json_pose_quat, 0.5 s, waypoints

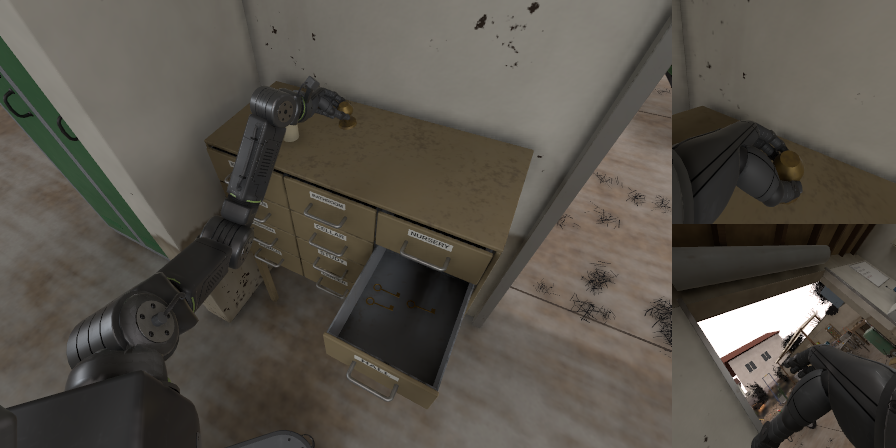R 540 -105 531, 38 92 11, 86 -39 34, 81, tips 13 -10 103, 18 89 104, 3 90 105, -11 90 102, -24 88 86. L 500 670 369, 81 -14 -57, -16 -99 0, 30, tips 13 -19 104, 18 -64 105, 3 -59 105, -10 -56 102, -23 -58 92. Camera 300 -23 840, 14 61 -78, 96 -28 -4
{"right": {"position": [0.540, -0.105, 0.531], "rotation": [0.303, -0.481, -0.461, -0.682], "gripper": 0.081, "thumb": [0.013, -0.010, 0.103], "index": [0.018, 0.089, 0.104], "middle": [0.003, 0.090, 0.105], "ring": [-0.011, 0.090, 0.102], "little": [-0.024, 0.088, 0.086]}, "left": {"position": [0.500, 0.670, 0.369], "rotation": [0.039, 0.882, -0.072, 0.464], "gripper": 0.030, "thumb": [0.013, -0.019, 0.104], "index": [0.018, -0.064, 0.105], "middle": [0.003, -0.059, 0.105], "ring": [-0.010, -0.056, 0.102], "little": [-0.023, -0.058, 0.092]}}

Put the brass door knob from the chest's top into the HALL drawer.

{"right": {"position": [0.540, -0.105, 0.530], "rotation": [0.303, -0.480, -0.460, -0.682]}, "left": {"position": [0.535, 0.455, 0.350], "rotation": [0.135, 0.848, -0.231, 0.458], "gripper": 0.015, "thumb": [0.014, -0.032, 0.101], "index": [0.017, -0.057, 0.104], "middle": [0.003, -0.053, 0.103]}}
